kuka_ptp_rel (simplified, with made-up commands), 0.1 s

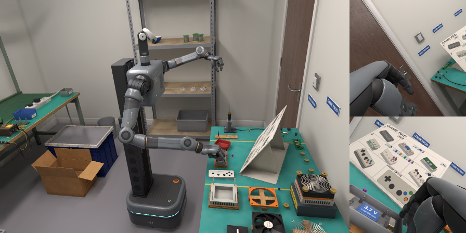R joints -13 39 -13 103 -4 -17 45, 567 -346 53, 51 7 -86, 86 1 51, 0, tips 23 44 81, 23 47 124, 6 44 75, -13 40 67. L joints -24 71 37 103 -72 52 151, 498 421 355, 37 -22 -90, -86 27 -42, 7, tips 16 -29 124, 25 -63 125, 6 -44 75, -13 -40 67. Torso joints 692. Base. Camera 646 -1534 910, -24 87 -44, 97 23 -8

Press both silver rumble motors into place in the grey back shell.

R: PTP_REL {A1 -0.11, A2 -1.03, A3 -0.08, A4 -0.44, A5 -0.70, A6 0.32, A7 -0.32}
L: PTP_REL {A1 0.03, A2 0.07, A3 -0.06, A4 0.01, A5 -0.02, A6 -0.05, A7 0.06}
L: GRIP(7.5)
